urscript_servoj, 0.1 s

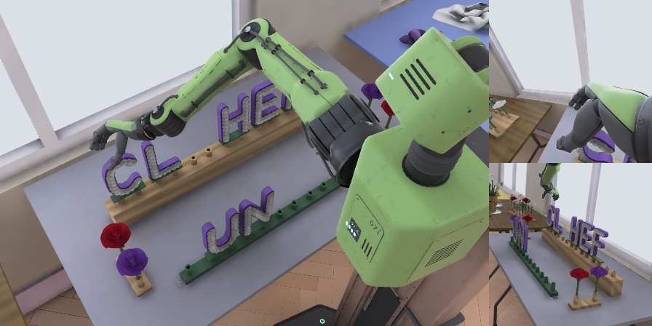R joints -33 83 94 -30 157, 481 -583 1093, 68 16 -71, 28 -96 5, 69, tips 15 5 125, 21 88 126, 4 89 125, -13 89 122. Torso joints 882. Base. Camera 472 275 2055, -26 -56 -79, -91 41 1
servoj([-0.5836, 1.4493, 1.6350, -0.5320, 2.7399])
rq_move(73)
set_thumb([0.015, 0.005, 0.125])
set_index([0.021, 0.088, 0.126])
set_middle([0.004, 0.089, 0.125])
set_ring([-0.013, 0.089, 0.122])
set_torso([0.882])
set_base([0.000, 0.000, 0.0000])

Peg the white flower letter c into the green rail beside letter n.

servoj([-0.5543, 1.3899, 1.5792, -0.4969, 2.6958])
rq_move(95)
set_thumb([0.015, 0.009, 0.125])
set_index([0.021, 0.084, 0.126])
set_middle([0.004, 0.084, 0.125])
set_ring([-0.013, 0.085, 0.122])
set_base([0.000, 0.000, 0.0002])
